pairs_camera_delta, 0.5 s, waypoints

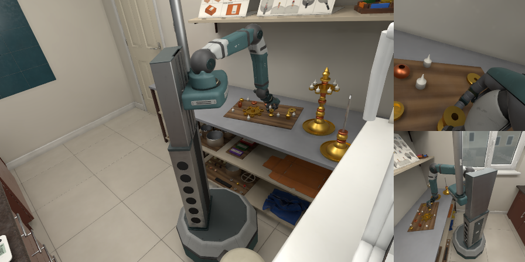R 505 -141 1599, 5 64 76, 95 -28 17, 16, tips 15 25 124, 15 68 125, 7 43 66. Base. Camera 865, -15 -83 -53

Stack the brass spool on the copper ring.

position x=-4 y=-29 z=-22 grip=-15 thumb thumb_x=+0 thumb_y=+9 thumb_z=-2 index index_x=+1 index_y=-8 index_z=-2 middle middle_x=+0 middle_y=+1 middle_z=-3 | base forward=+0 left=+0 turn_left=+0.0
